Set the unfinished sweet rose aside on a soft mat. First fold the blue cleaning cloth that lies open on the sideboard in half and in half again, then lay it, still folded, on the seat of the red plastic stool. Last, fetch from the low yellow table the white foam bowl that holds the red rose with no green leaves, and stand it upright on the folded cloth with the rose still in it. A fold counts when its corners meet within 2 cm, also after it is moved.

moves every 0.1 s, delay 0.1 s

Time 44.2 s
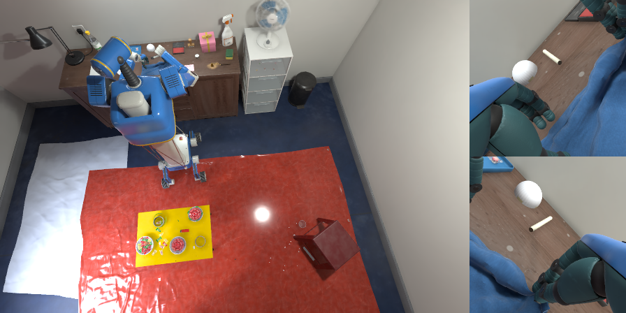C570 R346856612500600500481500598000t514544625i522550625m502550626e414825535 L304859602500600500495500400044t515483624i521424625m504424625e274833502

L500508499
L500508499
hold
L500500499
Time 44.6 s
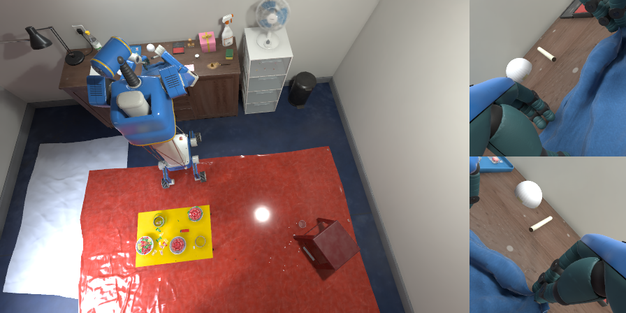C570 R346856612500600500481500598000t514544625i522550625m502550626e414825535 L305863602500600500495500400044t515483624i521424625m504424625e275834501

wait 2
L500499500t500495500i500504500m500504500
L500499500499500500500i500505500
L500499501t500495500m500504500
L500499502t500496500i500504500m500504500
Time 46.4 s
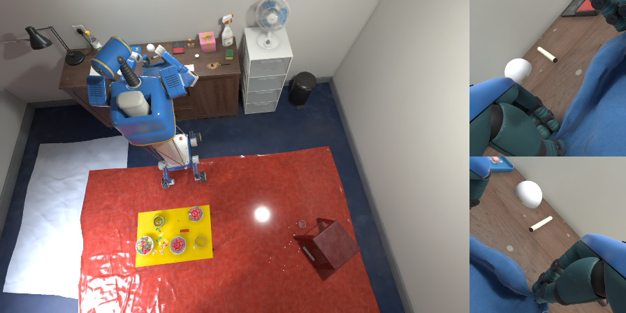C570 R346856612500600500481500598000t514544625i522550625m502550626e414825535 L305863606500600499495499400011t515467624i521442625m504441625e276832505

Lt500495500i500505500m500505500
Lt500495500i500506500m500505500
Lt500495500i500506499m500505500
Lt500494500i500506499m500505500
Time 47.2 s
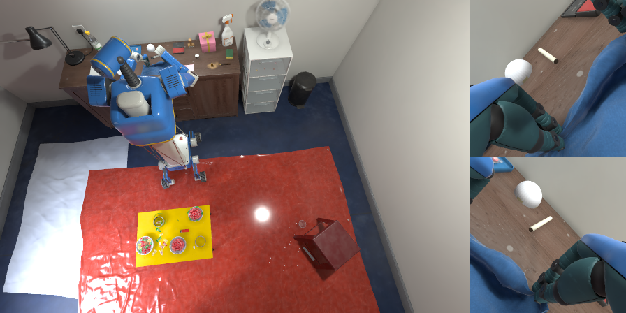C570 R346856612500600500481500598000t514544625i522550625m502550626e414825535 L305863606500600499495499400000t515462626i522450626m504451626e276832506

Lt505457478i495527485m501514492
hold
hold
hold
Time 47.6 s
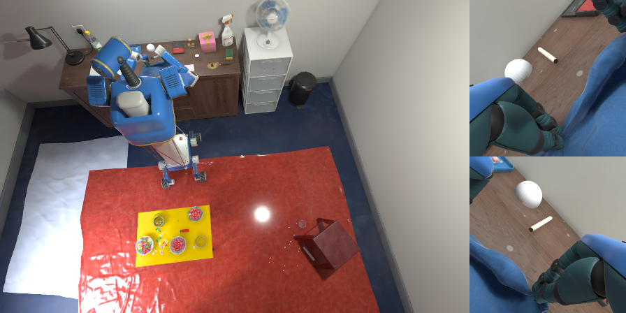C570 R346856612500600500481500598000t514544625i522550625m502550626e414825535 L305863606500600499495499400000t515461626i522450626m504452625e276832505

hold
R500499500 L500494500
R500499501 L500490501
R500499502 L500487503
R500499502 L499487503
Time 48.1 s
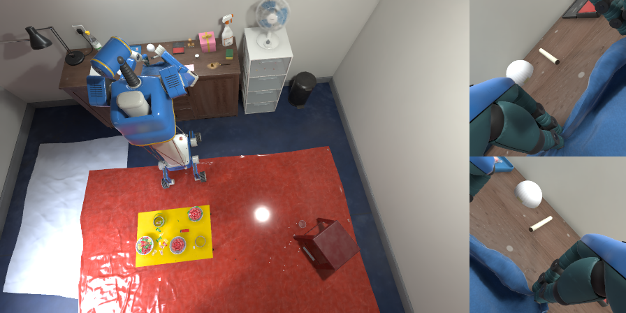C570 R346856612500600500481500598000t514544625i522550625m502550626e414825536 L305862607500600499495499400000t516461626i522450626m505452626e276831506

R499499503 L498489505
R498500505 L498493506
R498501506500501500500 L498496508
R499503505 L499498508
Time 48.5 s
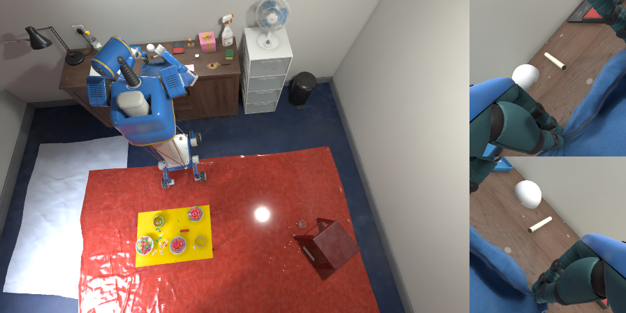C570 R345856614500600500481500598000t514544625i522550625m502550626e413824536 L304858609500600499495499400000t516461626i522450626m505452626e276829509

R499504505501503500500 L499501507501499500500
R499506504501504500500 L499504506501498500500
R499507502500505500500 L499506505501498500500
R499508501500504500500 L499507504501498500500
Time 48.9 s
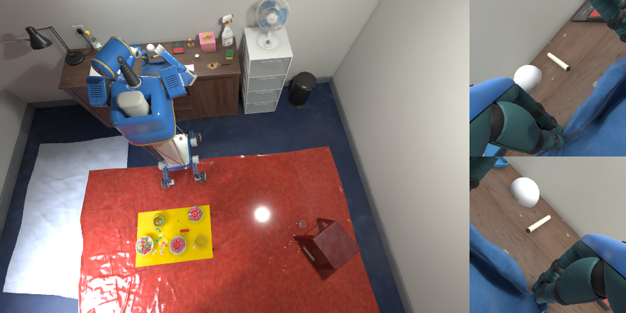C570 R345858616500600501484499599000t514544625i522550625m502550626e411824537 L304859612500600500496500400000t516461626i522450626m505452626e277828511

R500507500 L500507501
R501507498 L500507499
hold
hold
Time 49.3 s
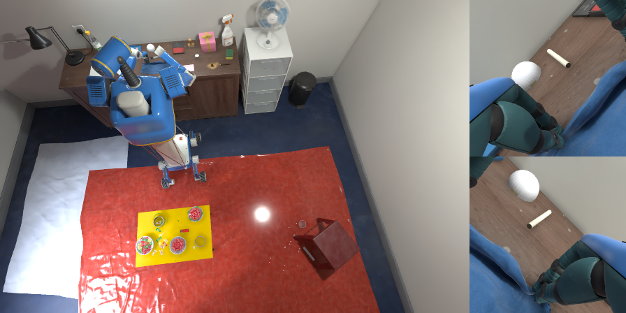C570 R345862617500600500488500599000t514544625i522550625m502550626e410825536 L303862614500600501498501400000t516461626i522450626m505452626e278828511

L500499499
hold
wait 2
L500498501t504459478i495526485m500512492
L500496503t502475488i497513494m499500497e496494506
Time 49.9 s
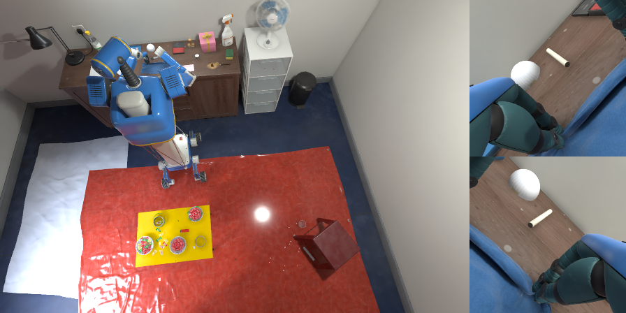C570 R345862616500600501488499599000t514544625i522550625m502550626e410825536 L303863613500600501498501400000t516460626i522450626m505452626e278828510

L500493504t500508499i499486501m499483501e495492507
L499490503t500531500i500465501m500465502
L500484502t502535500i501464500m500469501
L499478501t500527499i501476498m500482499
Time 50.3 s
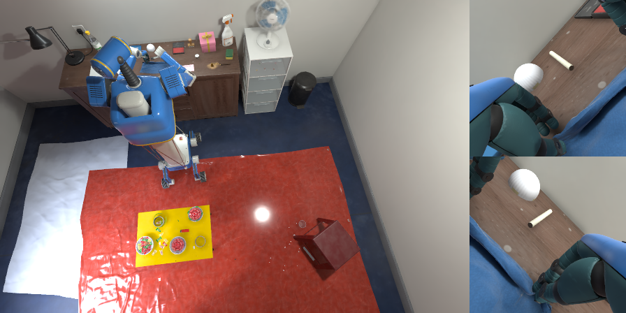C570 R345862616500600501488500599000t514544625i522550625m502550626e410825536 L303860615500600501498501400035t515476626i521427628m504427627e276826512

L495474498500501500500t500511498i500492498m500490498
L488474493499503499500t500503499m500495499
L479474486499506497500
L472475480499509496500e469497490
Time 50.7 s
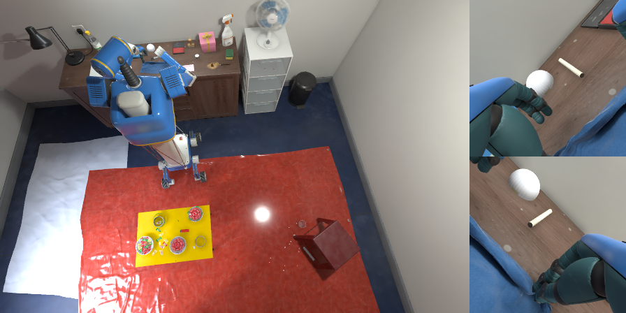C570 R345862616500600500488500599000t514544625i522550625m502550626e410825536 L299849613502600500493500400066t515494624i521412625m504413625e271824513

L468477477499510496500e466496487
L466477475498510496500
L467477475498510495500
L467478476498510495500
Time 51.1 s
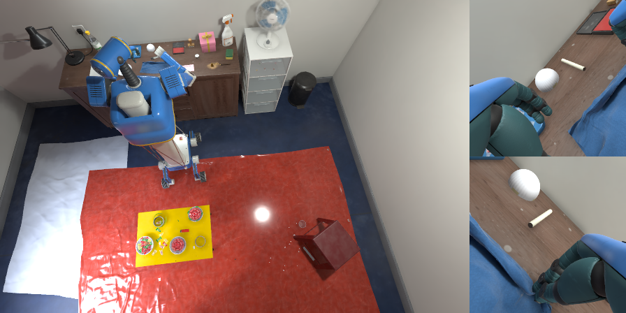C570 R345862616500600501488500599000t514544625i522550625m502550626e410825536 L287841604507600498481499402067t515494624i521412625m504413625e261823508

L467477476499510495500
L467478475498509496500
L467478475498509496500
L468478476498510496500
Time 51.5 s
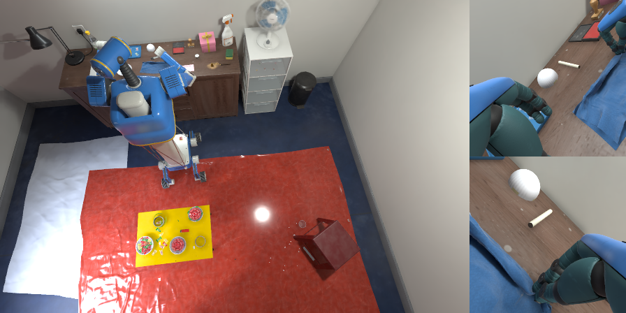C570 R345862616500600501488500599000t514544625i522550625m502550626e410825536 L272831592514599494466499406067t515494624i521412625m504413625e248820500

L468477476498510495500
L470478478499509496500
L481486485499506497500
hold
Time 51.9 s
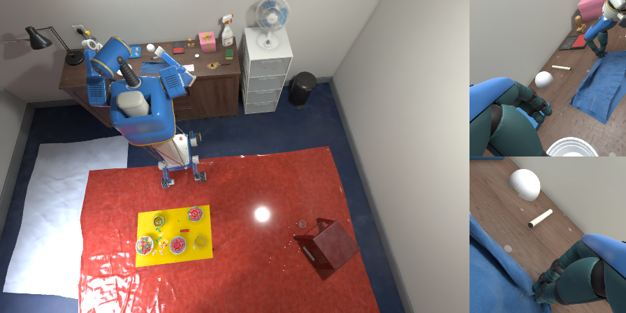C570 R344862616500600501488500599000t514544625i522550625m502550626e410825536 L261823584518598492455501411067t515494624i521412625m504413625e242817497

hold
R501500500 L502498500
hold
hold
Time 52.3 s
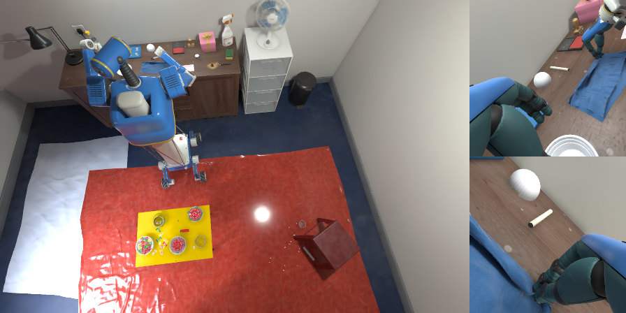C570 R344863616500600500488500599000t514544625i522550625m502550626e410825536 L260823584519598490454500411067t515494624i521412625m504413625e241816497

hold
Rt506538480i496476487m503486492
R501500499t503519492i498491496m502498497
R501500498t501492499i500511500m501513500
R501500496t501478499i500523501m501522499
R501499495t502473499i499519499m501521499
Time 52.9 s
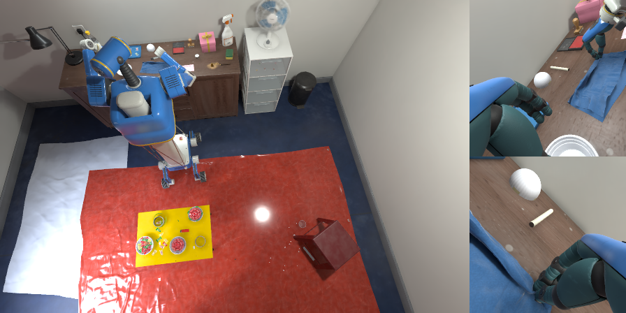C570 R344863616500600500488500599008t514538624i522559626m503562626e410825536 L260823584519598490454500411067t515494624i521412625m504413625e241816497

R502499495i499516499
R502499496t500492500m500504500
R502498496t500499500i500503500
R501498495t500501501
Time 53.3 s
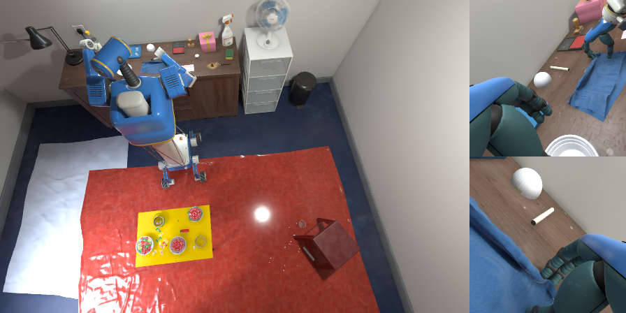C570 R345863614500600501488499599040t515519624i521574625m504574625e411826535 L260823584519598490454500411067t515494624i521412625m504413625e241816497

R501499495
R501499495
R501499495
R501498495
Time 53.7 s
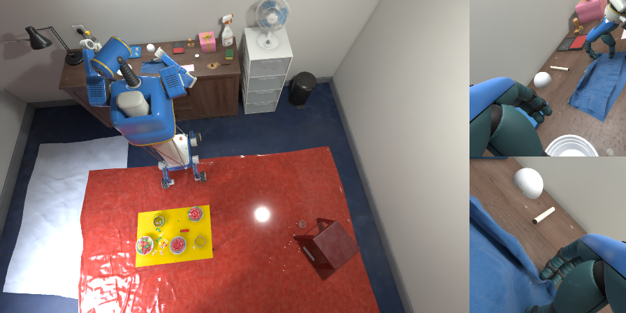C570 R345863613500600501488499599039t515520625i521574625m504574625e411827534 L260823584519598490454500411067t515494624i521412625m504413625e241816497

R501498495
R501499496
R501499497
hold
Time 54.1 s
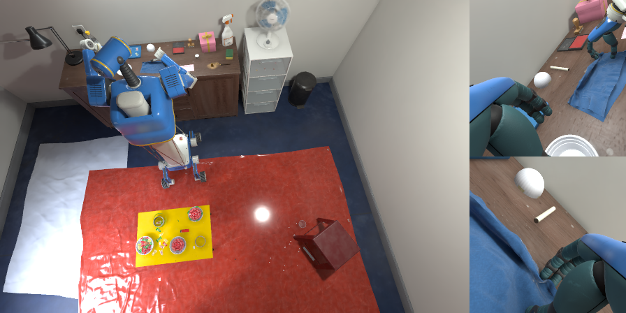C570 R345863611500600501488499599039t515520625i521574625m504574625e412827533 L260823584519598490454500411067t515494624i521412625m504413625e241816497

hold
hold
R501500499499500500500
R501501499498500500500
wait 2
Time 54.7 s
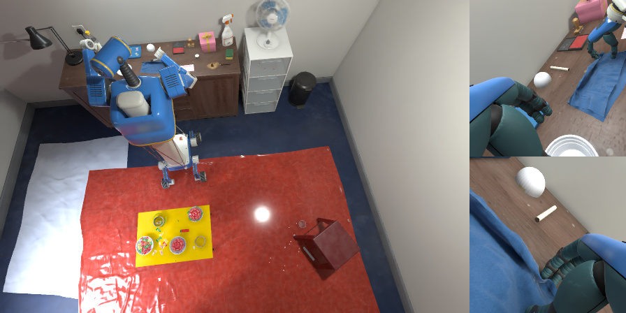C570 R345863611500600499488501599038t515520625i521574625m504574625e412827533 L260823584519598490454500411067t515494624i521412625m504413625e241816497

hold
R501500499t500488499i500510500m500512500
R500500497t500485499m501514500
R500500496t500486499i500508500m501514500
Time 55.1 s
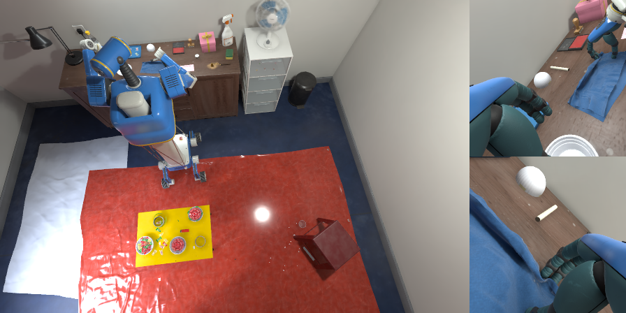C570 R345863611500600499488501599049t515515624i521579625m504579625e411827533 L260823584519598490454500411067t515494624i521412625m504413625e241816497

R500500496t500495500m501509500
R500500496t500501500m500506500
R500500496m500503500e502499501
R499500496t500507500i500496500m500499500
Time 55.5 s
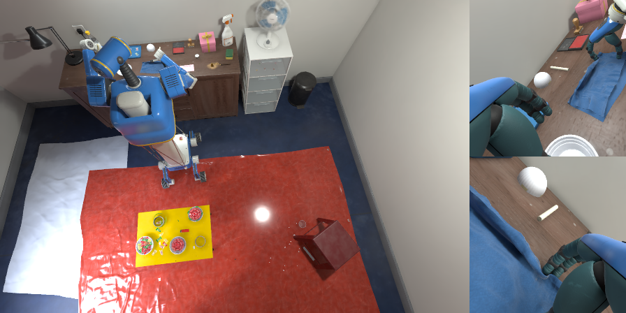C570 R344863609500600499488501599065t515507624i521584625m504590625e412828533 L260823584519598490454500411067t515494624i521412625m504413625e241816497

R499500496t501512500i500491500m500494500
Rt501517499i499488499m500492500
R501500497t501511499i500492499m500493500
R501500498t500506500i500495500m500494501
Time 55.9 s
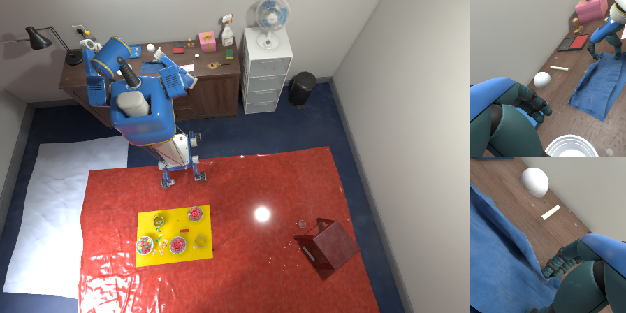C570 R344864608500600499488501599041t516522623i521573624m504583624e412828533 L260823584519598490454500411067t515494624i521412625m504413625e241816497

Rt500501500m500495500
Rt499499500
Rm500497500
hold
Rt500498501
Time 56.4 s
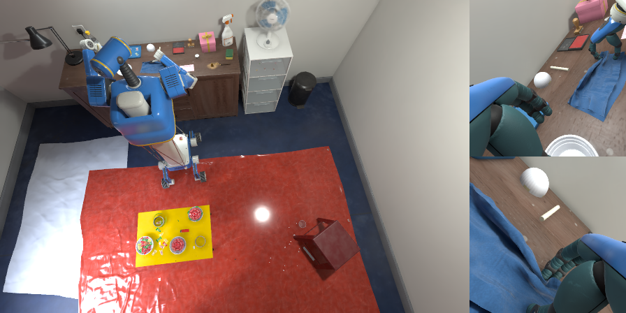C570 R344864608500600499488501599037t515522623i521571625m505577625e412828533 L260823584519598490454500411067t515494624i521412625m504413625e241816497

hold
R501499498503500501500
R501497497510500502500
R502497495514500502500m500499500
R502497495511500501500
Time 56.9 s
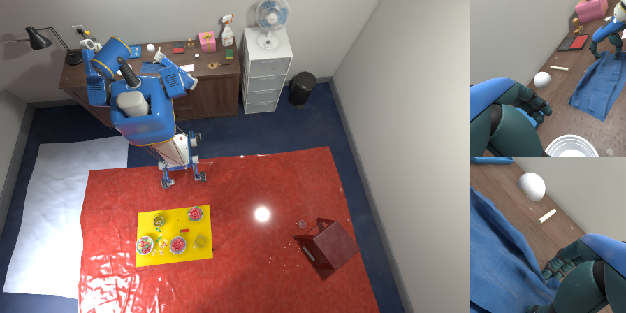C570 R344863608499600507488492599038t515521624i521571625m505577625e414829531 L260823584519598490454500411067t515494624i521412625m504413625e241816497

R502499494506500500500
R502500495
R501500496
R501500497
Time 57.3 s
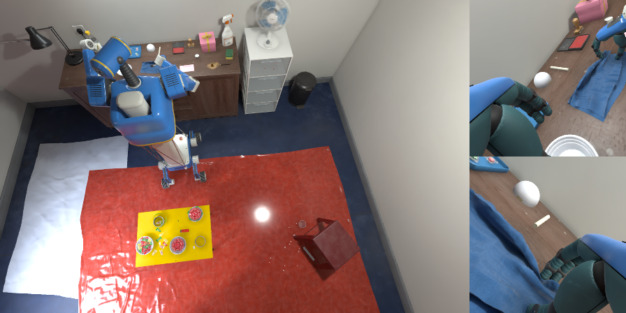C570 R344862606498599515488485598036t515523624i521571625m505576625e416832527 L260823584519598490454500411067t515494624i521412625m504413625e241816497

hold
hold
hold
R502498497508500501500
R502497496516500502500
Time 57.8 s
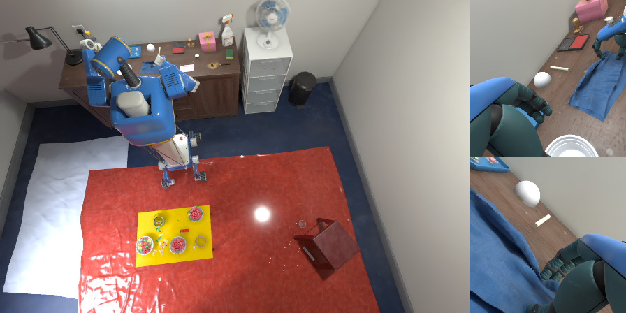C570 R344862606499599515488485598036t515523624i521571625m505576625e417832527 L260823584519598490454500411067t515494624i521412625m504413625e241816497

R502497494517500502500
R502498494513500502500
R501499494508500501500
R501500494
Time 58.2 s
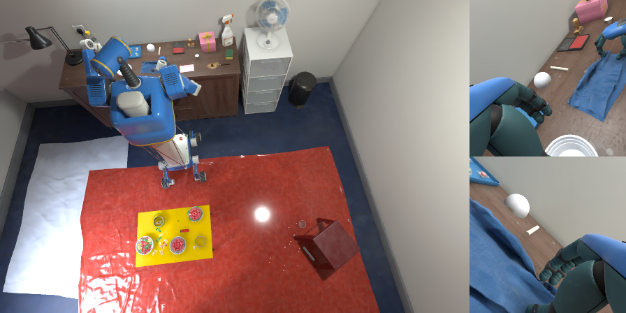C570 R344861605496594534489466593036t516522624i521571625m505576625e420836521 L260823583519598490454500411067t515494624i521412625m504413625e241816497

R502500494
R502499494
R502496495t499484500i500513500m500508500
R502492497t499482500
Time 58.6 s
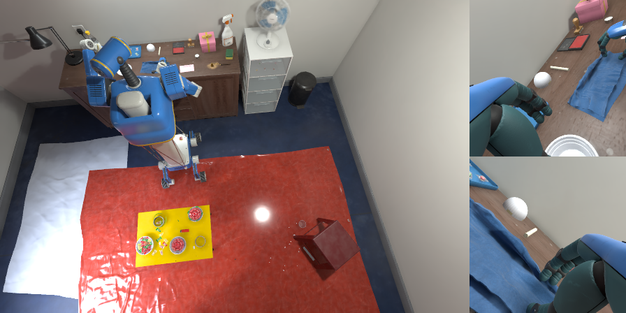C570 R344861602496593537489463592035t516523624i521571625m505576625e421837518 L260823584519598490454500411067t515494624i521412625m504413625e241816497

R502487499499498500500t500482499e505494507
R502482501497496500500t500488499i500504500
R503476503493491499500t501500500
R505471504490487498500t500505501m500500501
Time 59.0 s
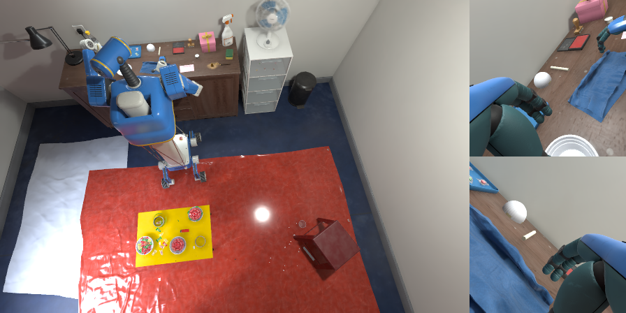C570 R345857602495594535486465593065t515504624i521584625m504584625e423835520 L260823584519598490454500411067t515494624i521412625m504413625e241816497

R507473503490484498500t500506501
R510477502491484498500
R513482501491483499500
R513485500491482499500
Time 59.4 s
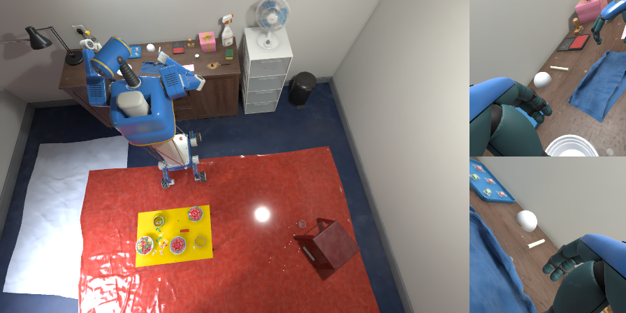C570 R348846603492598519463479591061t515508624i521584625m504584626e432824530 L260823584519598490454500411067t515494624i521412625m504413625e241816497

R513486501492482499500
R514487501492483499500
R514487500492483499500
R513486500492482499500
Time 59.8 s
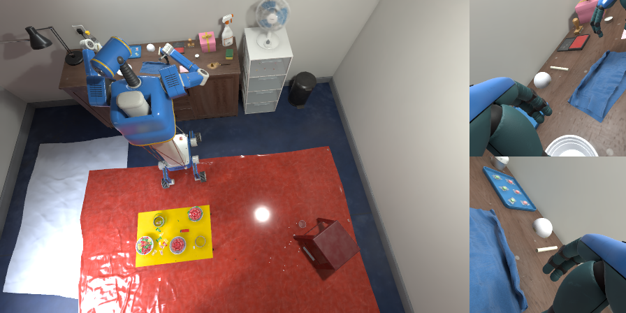C570 R352842603491599507444489582061t515509625i521584625m504584626e437817534 L260823584519598490454500411067t515494624i521412625m504413625e241816497

R513486500492482499500
R512487500493483499500
R508491500495489500500
hold
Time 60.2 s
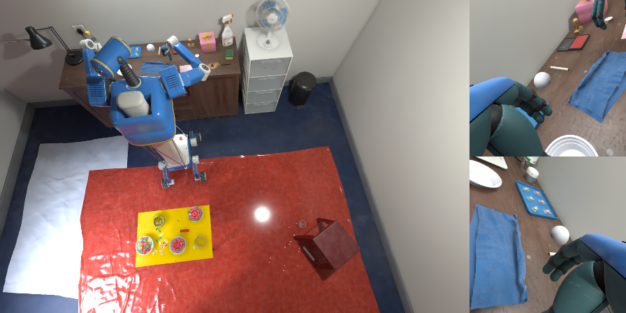C570 R358837603493600494425499566061t515509625i521584625m504584626e440810538 L260823584519598490454500411067t515494624i521412625m504413625e241816497

hold
hold
R488505498501493499500t500488500i500512500m500513500
R476512498502486499500t500482499i500518500m500519499
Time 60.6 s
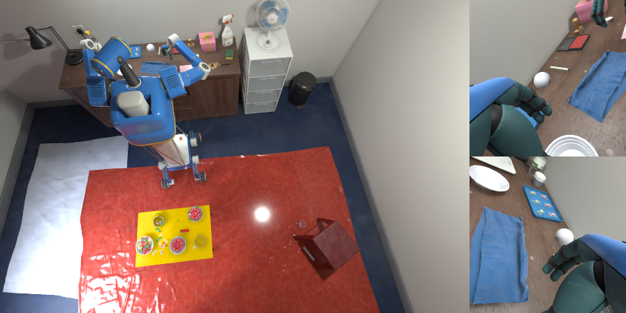C570 R359836603493599492422500563061t515509625i521584625m504584626e440809539 L260823584519598490454500411067t515494624i521412625m504413625e241816497

R470515498503482499500m500516499
R470514498504482499500i500507499
R471513498504482499500t500497500i500502500
R472513498503483499500
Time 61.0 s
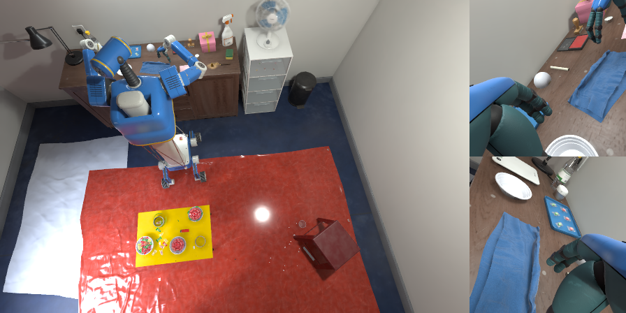C570 R348842603496600494410499543096t515492624i521602625m504602625e431810542 L260823584519598490454500411067t515494624i521412625m504413625e241816497

R472514498503483499500
R472514498503483499500
R475515499503484499500
R479515499502486500500
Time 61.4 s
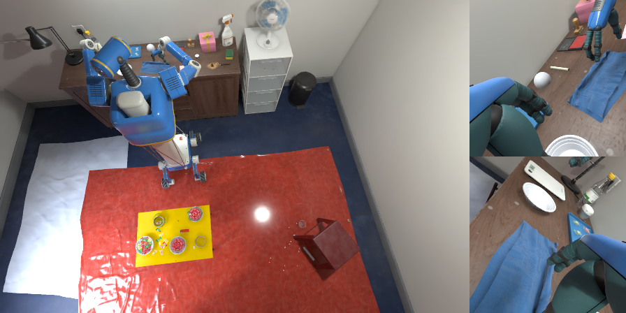C570 R336848602499600498402499519096t515490624i521603625m504603625e420810546 L260823584519598490454500411067t515494624i521412625m504413625e241816497

R488518500502491500500
R496521501
R501520503
R501517504
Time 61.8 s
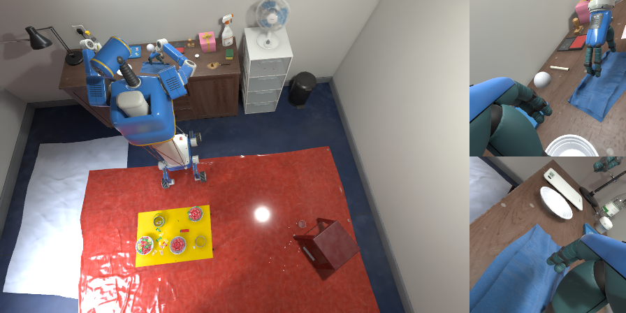C570 R330856603500600500400500506096t515490624i521603625m504603625e412811547 L260823584519598490454500411067t515494624i521412625m504413625e241816497

R501510507
R502504509
R502500510
R502500510
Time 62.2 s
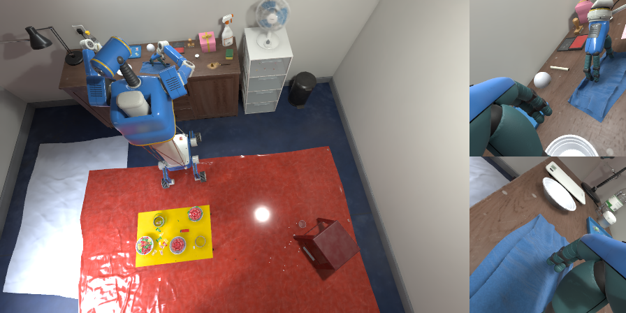C570 R330861606500600500400500506096t515490624i521603625m504603625e409811547 L260823584519598490454500411067t515494624i521412625m504413625e241816497

R502500510
R502500509
R502500508
R501499508
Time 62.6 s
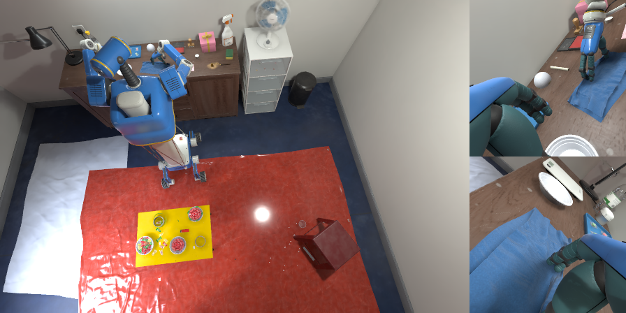C570 R330862610500600500400500506096t515490624i521603625m504603625e406809548 L260823584519598490454500411067t515494624i521412625m504413625e241816497

R501499508
R502500506
R502500503
R501499501
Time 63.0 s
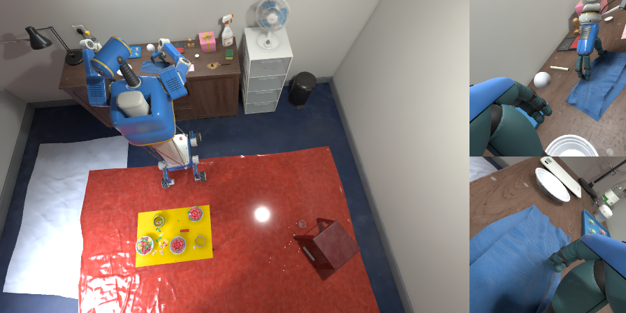C570 R330863614500600500400500506096t515490624i521603625m504603625e403807549 L260823584519598490454500411067t515494624i521412625m504413625e241816497

hold
hold
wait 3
R502498499
hold
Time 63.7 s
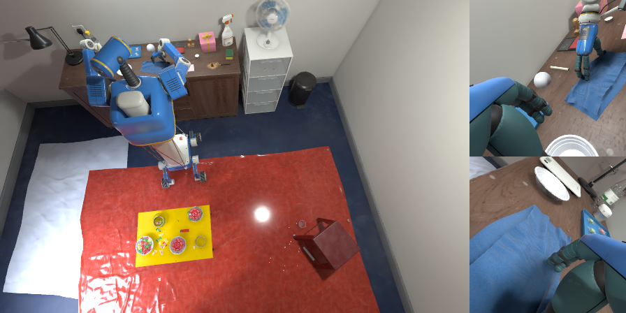C570 R330863614500600500400500506096t515490624i521603625m504603625e402807549 L260823584519598490454500411067t515494624i521412625m504413625e241816497

hold
hold
R501491498t500513500i500489500m500487500
R501484498500501500500 L502499500
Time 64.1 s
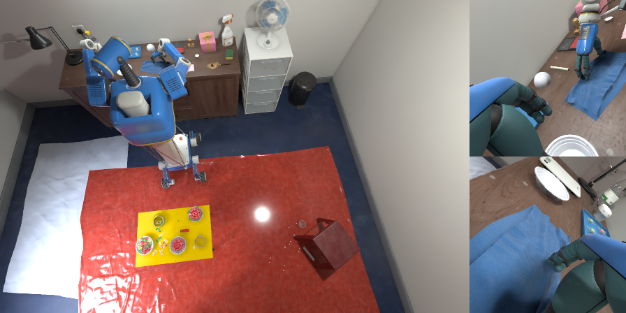C570 R330862614500600500400500506091t515494625i521600626m504600625e403807550 L260823584519598490454500411067t515494624i521412625m504413625e241816497

R502483495500505500500t500511500i500490499m500488500 L506501503501499500500
R502486491499509499500 L510504507502498499500
R503491487499513499500t500503500i500499500m500499500 L515508510503498498500
R502493484499517499500t500516500i500491501m500495500 L518511513504498497500
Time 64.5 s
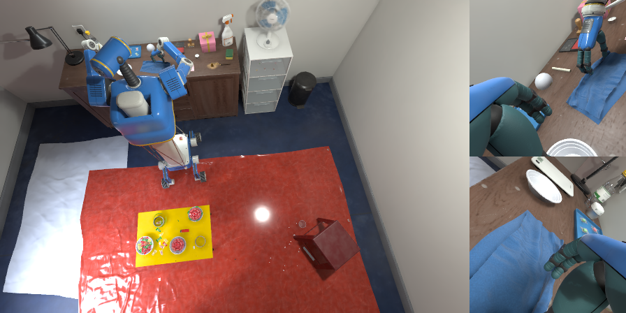C570 R331856611501600499402501518069t515505624i521590625m505588625e409808549 L263825587520598493456503410067t515494624i521412625m504413625e243818497

R502495482499518499500t500501500i500498500m500499500e521507493 L520512514504497497500
R502495482499518499500t500498500i500499500 L520511514504497497500
R502495483499519499500 L519511514504497497500
R502494483499519498500 L519512514504497497500
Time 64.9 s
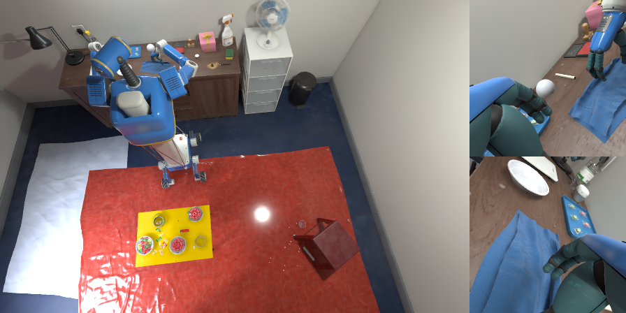C570 R331855605502600498408503540064t515508625i521587625m505587625e416811546 L270830593524597498459509409067t515494624i521412625m504413625e247821498

R502494482499519498500 L520512514504497496500
R502495482499518499500 L519511514504497497500
R502496482499519499500 L520511514504497497500
R502495483499519499500 L520511514504497497500
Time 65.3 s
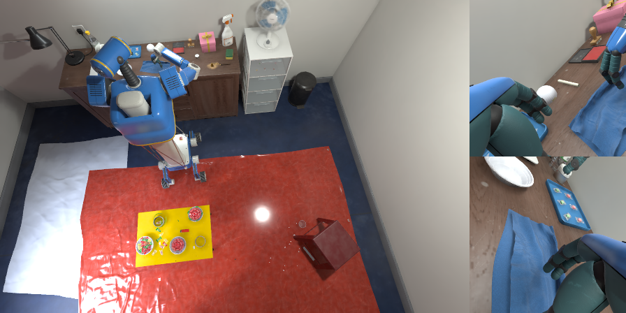C570 R332853598503600496422505563065t515507625i521587625m505587625e420814543 L278835599529596505464515408067t515494624i521412625m504413625e253824500

R500496483499519499500 L519512512503497497500
R499497484498518499500 L518512509502498498500
R498500485497518499500 L518513506502499499500
R497502486497518500500 L518514503
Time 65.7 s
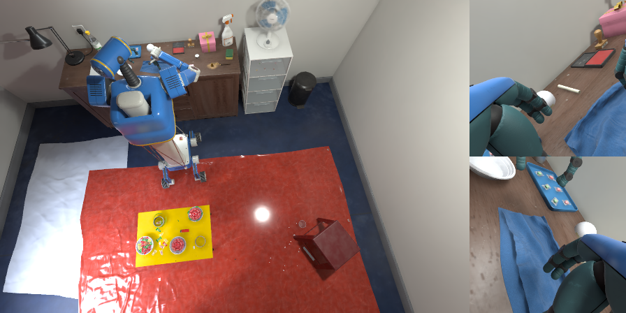C570 R332853591504600493442508581065t515507625i521587625m505587625e420818540 L286841605532594509468520408067t515494624i521412625m504413625e259827501

R497502486498518501500 L518514502
R497502485497518501500 L518514501
R497503486497518500500 L518514501
R497503486497519500500 L518514501
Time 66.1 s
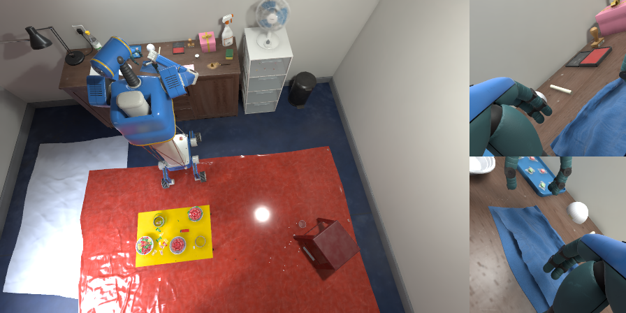C570 R331854585500599488465511593065t515507625i521587625m505587625e416822538 L293847606532594510468521408067t515494624i521412625m504413625e263830501

R497503486497519500500 L518514502
R497504487497518500500 L517514502
R498505490498513500500 L513513501
R499506493499507500500 L509512500
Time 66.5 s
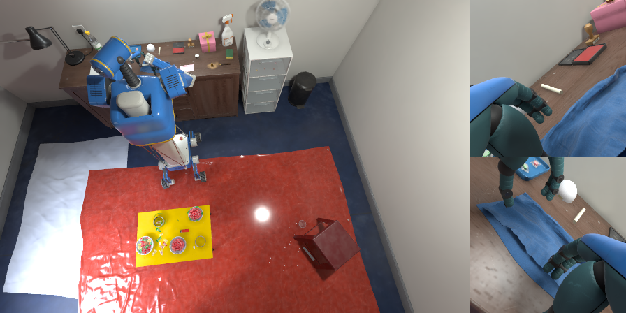C570 R329856580497599485491515598065t515507625i521587625m505587625e410826535 L300854607532594510468521408067t515494624i521412625m504413625e267832501

R500508496500503500500 L504511500
R500509498500501500500 L501510499
R500509499e502501500 L500510499
R500508499e502500500 L501509499
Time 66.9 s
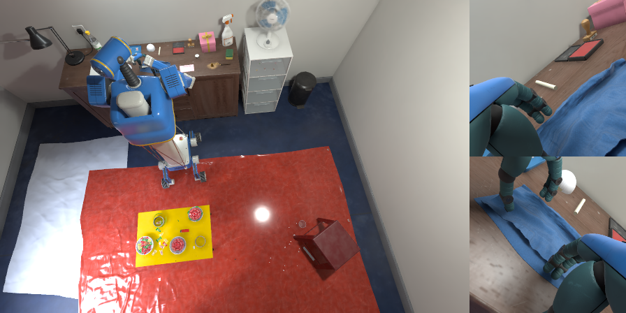C570 R329860579496599484495516599065t515507625i521587625m505587625e408828533 L301859607532594510468521408067t515494624i521412625m504413625e269833500

R501505499 L501505499
R501501499
hold
Rm499500501
